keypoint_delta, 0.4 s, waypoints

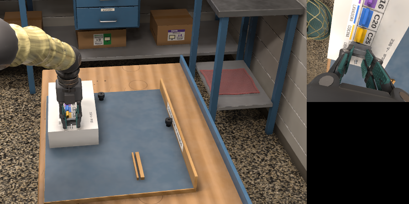R -237 943 1297, 0 100 0, 98 0 18, 31. Camera 1050, 2 55 83, 100 -4 0

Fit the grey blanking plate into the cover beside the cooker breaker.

R500501501488501495514501499
